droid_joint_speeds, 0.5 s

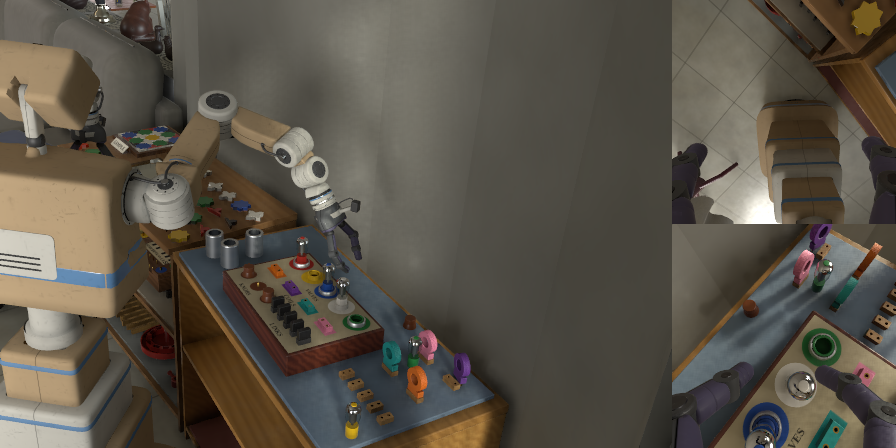R joints 114 -1 97 114 42 11 -14, 227 -656 193, -17 -50 -85, -95 31 0, 52, tips 0 -34 146, 0 34 147. L joints 132 -2 -113 80 -73 42 -99, 402 69 256, 0 0 -100, 0 -100 0, 126, tips 0 75 146, 0 -74 147. Torso joints 395. Base. Camera -1300 -791 1079, 88 10 -46, 15 -99 6

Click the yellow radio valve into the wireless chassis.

[0.00, -0.01, 0.00, 0.00, 0.00, 0.01, 0.01, 0.59, 0.000, 0.000, 0.000, 0.000, 0.000, 0.000, 0.00, 0.00, -0.01, -0.01, 0.00, 0.00, -0.01, 0.00, 0.000, 0.000, 0.000, 0.000, 0.000, 0.000, 0.000, -0.172, -0.152, 0.153]
